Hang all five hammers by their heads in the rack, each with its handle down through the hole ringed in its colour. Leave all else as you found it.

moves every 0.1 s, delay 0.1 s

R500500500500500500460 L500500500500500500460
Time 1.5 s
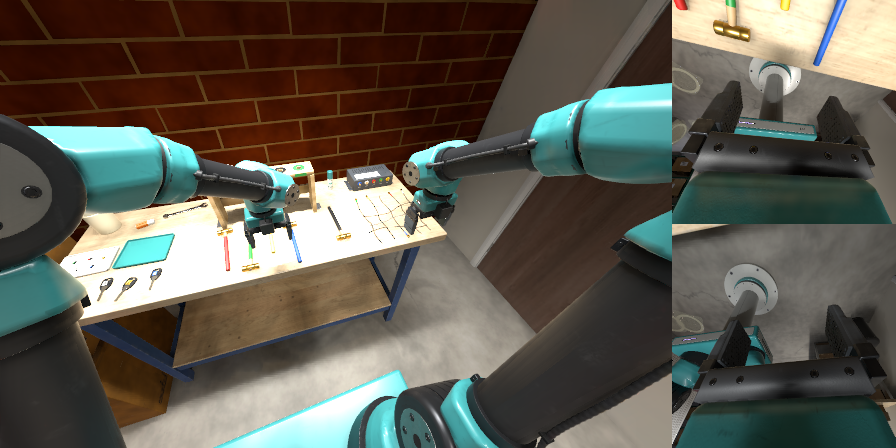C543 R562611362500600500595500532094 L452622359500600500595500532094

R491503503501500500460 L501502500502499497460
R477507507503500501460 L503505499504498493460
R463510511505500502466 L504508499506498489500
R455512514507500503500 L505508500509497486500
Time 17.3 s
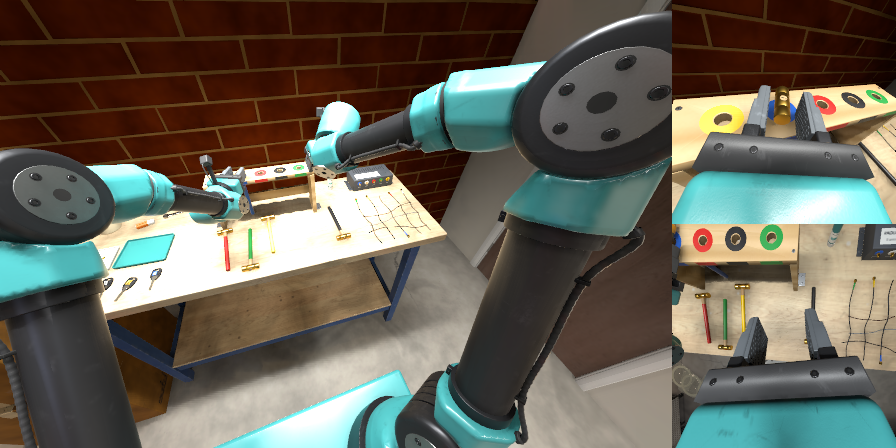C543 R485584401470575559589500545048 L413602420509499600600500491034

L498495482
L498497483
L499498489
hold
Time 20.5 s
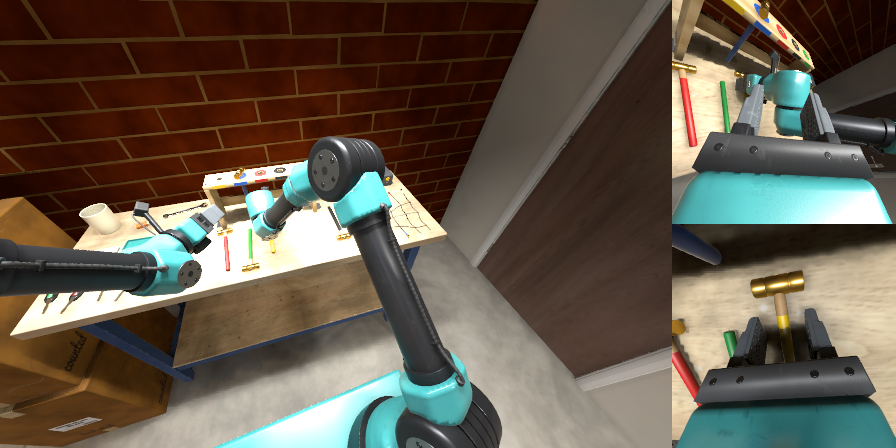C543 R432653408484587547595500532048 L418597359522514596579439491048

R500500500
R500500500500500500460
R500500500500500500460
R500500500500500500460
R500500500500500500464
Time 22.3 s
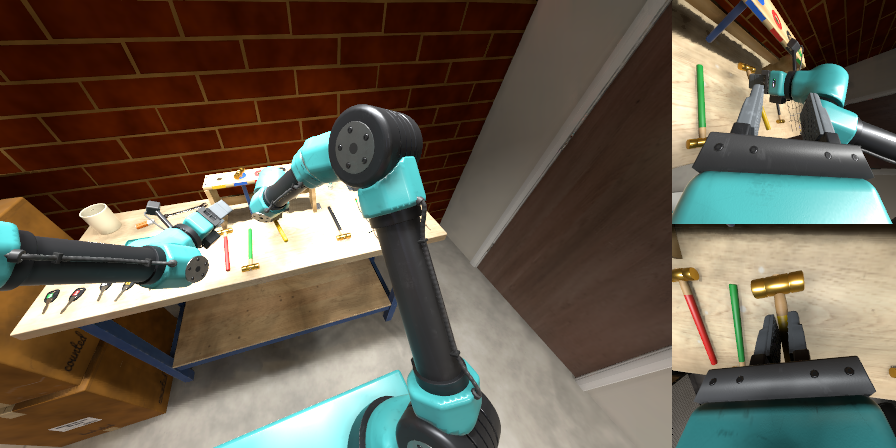C543 R443634399475591532586506550013 L423598364529517594565424494048

R514480479497483507500 L516501512494503484500
R510479478498484509500 L516501511494502484500
R508477477500484511500 L514501510495502486500
R506476478502485512500 L511501508496502489500
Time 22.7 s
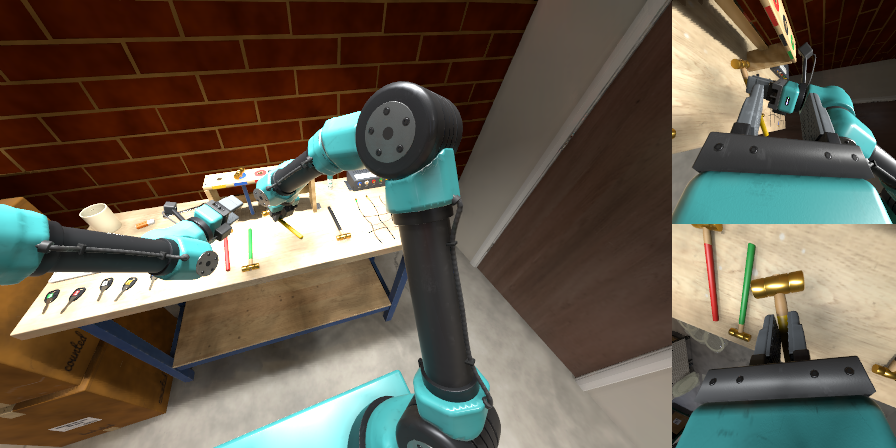C543 R448626390458589520570517569013 L430598368536517592545411499048

R503475479505486512500 L507501504497501494500
R501474480506487513500 L502500501499501498500
R500472480508489513500
R499471482510490513500
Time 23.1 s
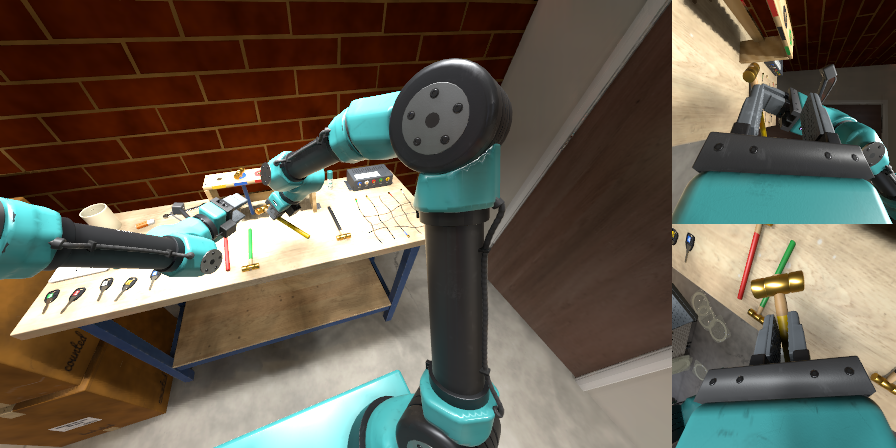C543 R450615380439578517551522583013 L432599370539517590538407502048

R499473485510492511500
R499478489508494509500
R499487493505497505500
hold
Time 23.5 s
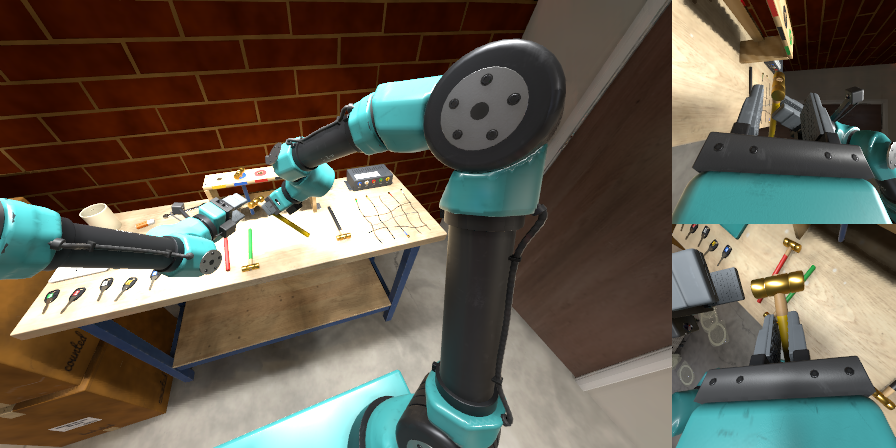C543 R449605375428566519540518590013 L432598370539517590538407501048

R500499500
R500499501500500501500
hold
R500500500
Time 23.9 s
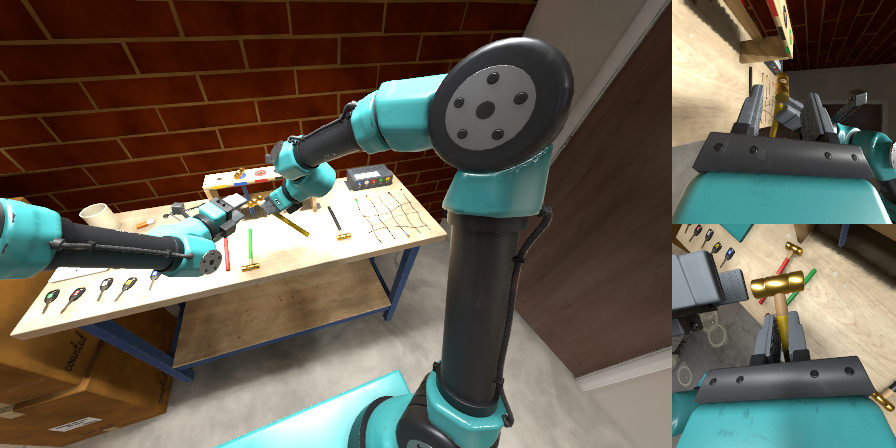C543 R449604374426565520539517591013 L432598370539517590538408501048

L501500501
L504502509501499499500
L508504518
L510505521
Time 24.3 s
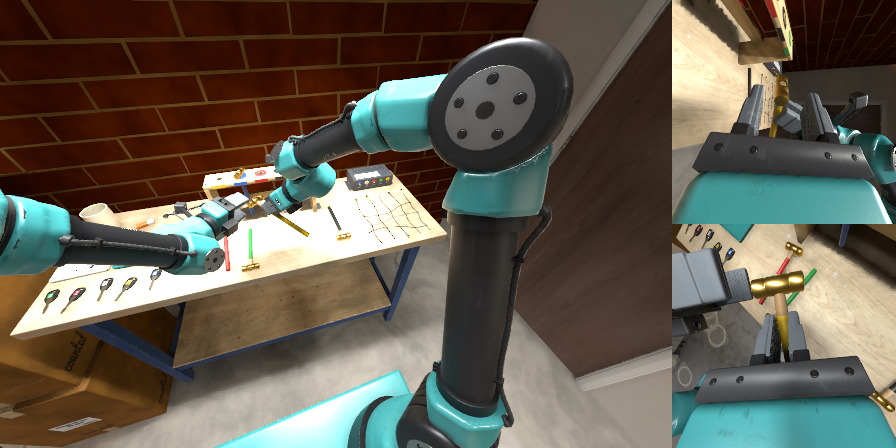C543 R449604374426565520539517590013 L434599373539516591537407501048

L508503518
L504502511
hold
hold
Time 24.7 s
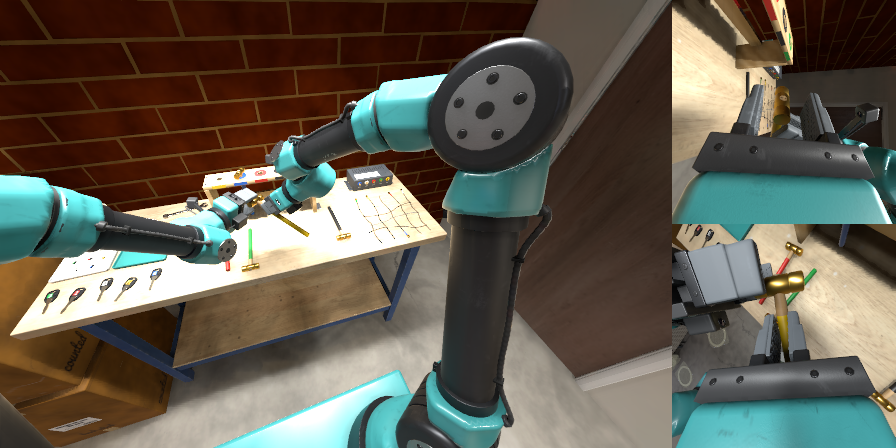C543 R449604374426565520539517590013 L436600379538516591537407501048

L500500500500500500460
L500500500500500500460
L500500500500500500460
L500500500500500500466
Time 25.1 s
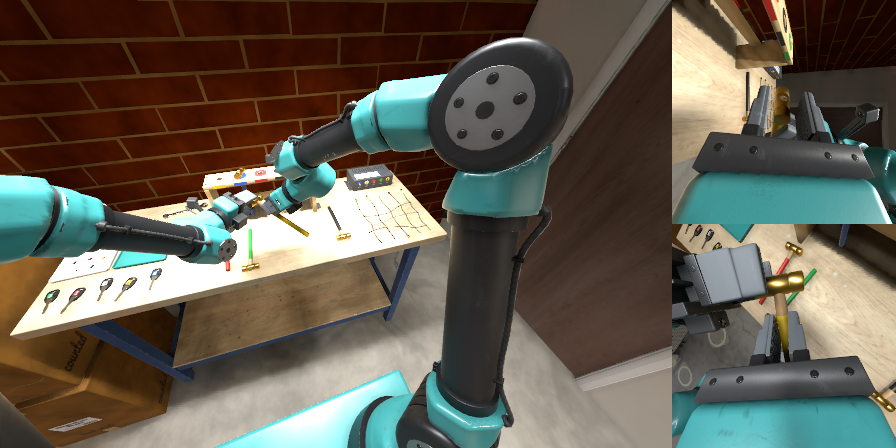C543 R449604374426565520539517590013 L436600379538516591537407501030

hold
hold
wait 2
R500500500500500500535
hold
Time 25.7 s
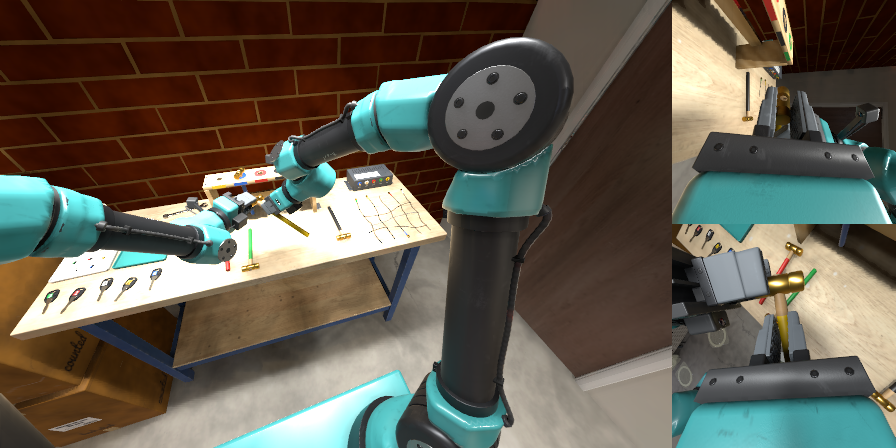C543 R449604374426564520539517590013 L436600379538516591537407501020

hold
hold
hold
hold
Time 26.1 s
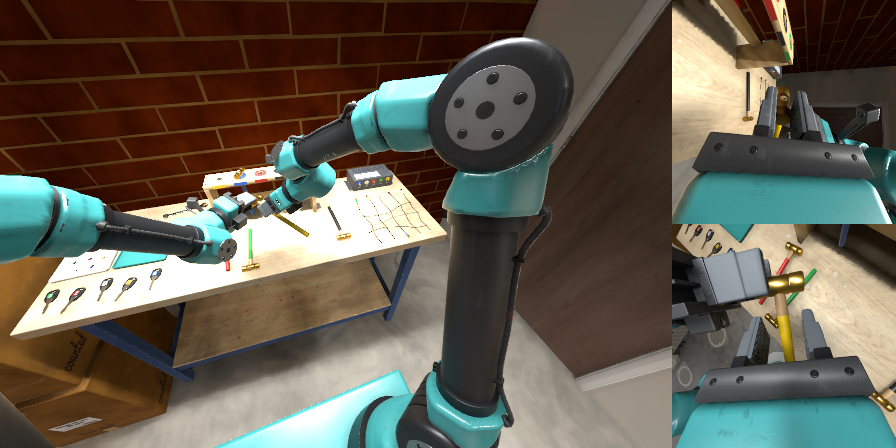C543 R449604374426564520539517590046 L436601379538516591537407501020

hold
hold
R503495500
R510486500499500499500
R518481504498503496500 L498496501501499502500
